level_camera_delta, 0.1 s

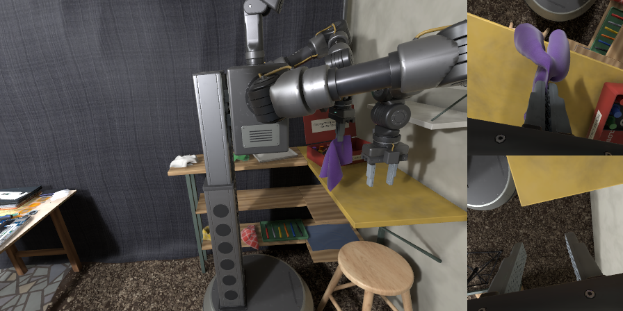R 423 378 668, 0 100 0, 100 0 1, 50. L 394 310 916, 0 100 1, -11 -1 99, 3. Base. Camera 548, -3 36 93, 100 8 0

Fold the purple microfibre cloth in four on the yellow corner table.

R500499495 L499502470499508500503 B500500500
